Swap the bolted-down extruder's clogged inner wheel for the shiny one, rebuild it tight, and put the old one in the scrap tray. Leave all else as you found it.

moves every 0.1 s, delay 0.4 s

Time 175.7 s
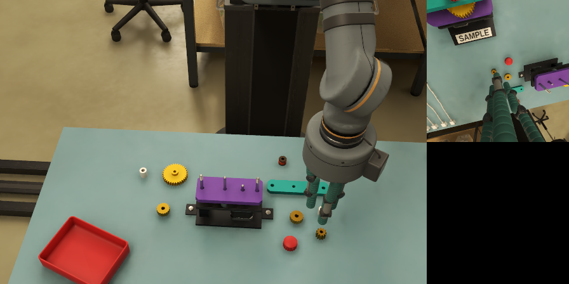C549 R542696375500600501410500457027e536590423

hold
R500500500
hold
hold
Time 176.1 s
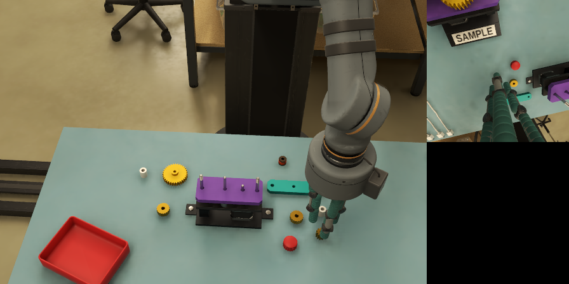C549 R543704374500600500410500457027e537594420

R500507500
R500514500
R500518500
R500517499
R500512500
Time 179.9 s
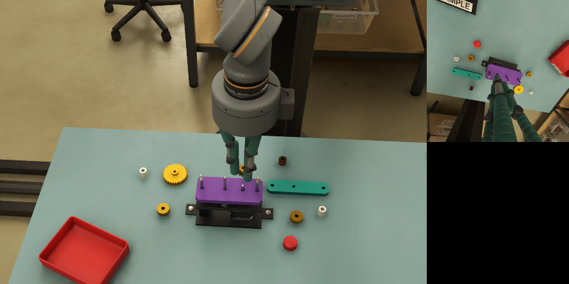C549 R507683388500600500443500418014e512577436

hold
R500501500
R500504500
R500506500
R500506500
R500505500
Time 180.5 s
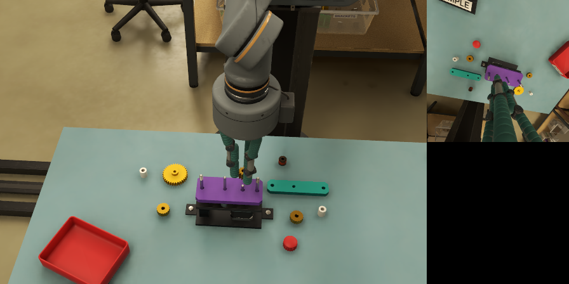C549 R507684388500600500443500418014e513577436

R500505500
R500505500
R500506500
R500506500
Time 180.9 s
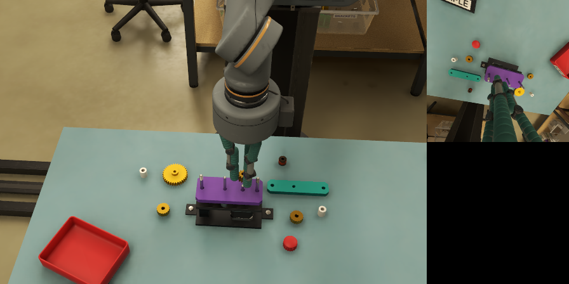C549 R507686388500600500443500418014e512578435

R500505500
R500505500
R500505500
R500506500
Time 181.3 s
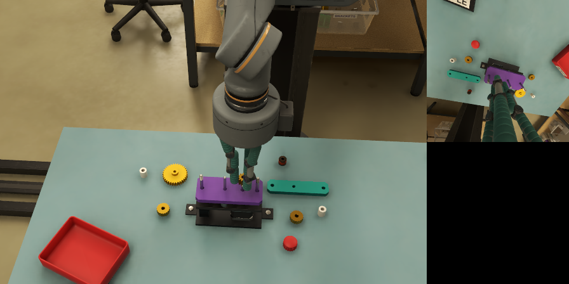C549 R507689388500600500443500418014e512579434

R500506500
R500505500
R500505500
R500505500
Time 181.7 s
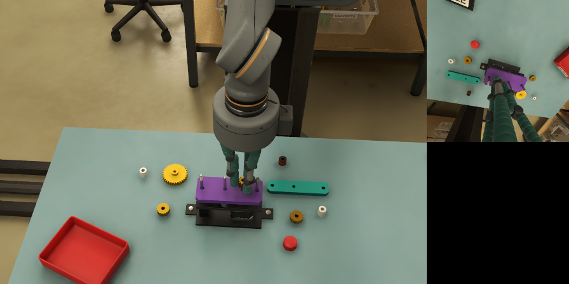C549 R507691388500600500443500418014e512580433

R500505500
R500503500
hold
hold
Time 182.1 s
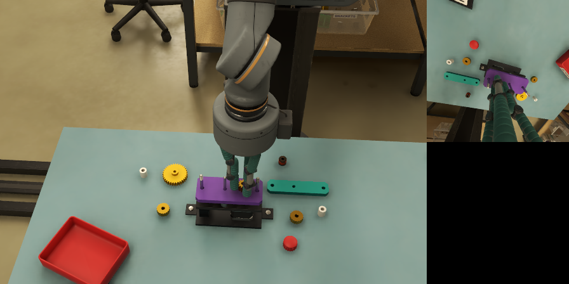C549 R507693388500600500443500418014e512581432

hold
R500501500500500500510
R500501500500500500509
hold
R500501500
hold
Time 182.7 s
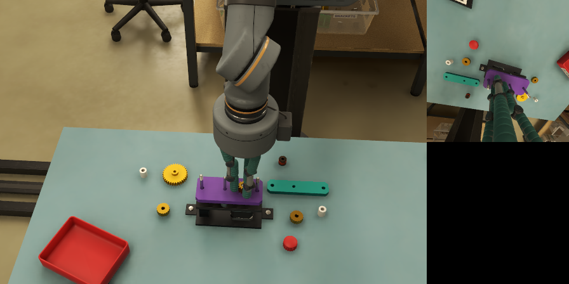C549 R507694388500600500443500418014e512582432

R499497500
R499490500
R499482500
R500476501
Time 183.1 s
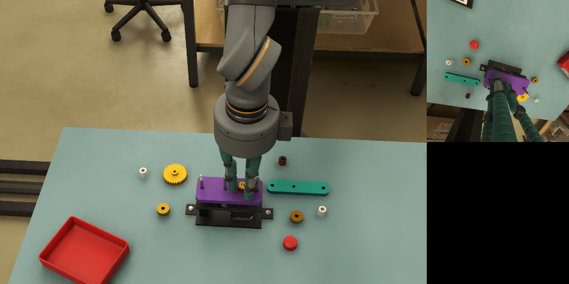C549 R507694388500600500443500418023e512582432

R501474500500506500500
R503474499500514500503
R513479499500518500500
R525484499501519500500
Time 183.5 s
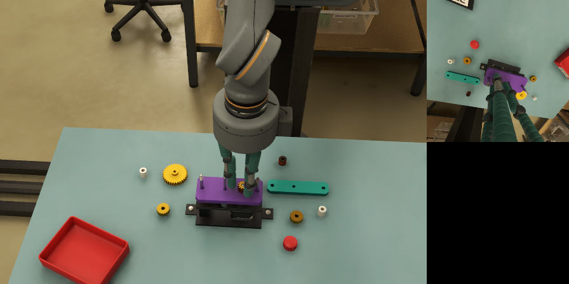C549 R507689388500600500443500418024e512578435

R537495499501519500500
R545505499500518500500
R548515499500518500500
R545522499500519500500
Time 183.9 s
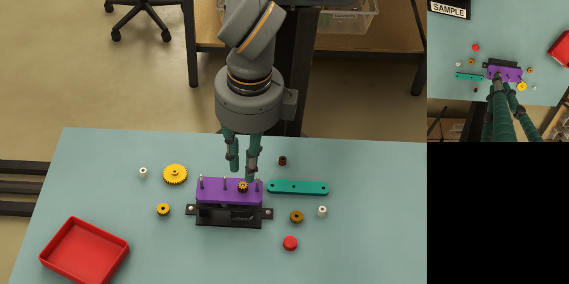C549 R509679388500600499430500429024e514575438

R540529499500518500500
R535535499500518500500
R526537500500519500500
R517536500499519500500
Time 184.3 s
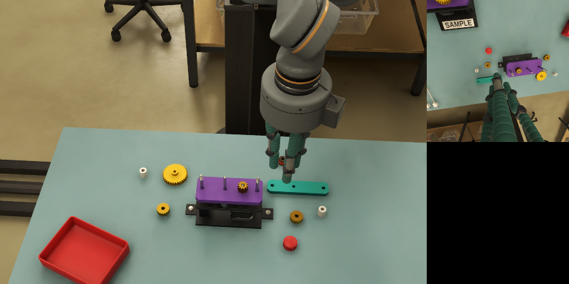C549 R530682387500600500411500454027e529576435

R509528500499514499500
R503518500499507499500
R500509500
R500503500500501500500
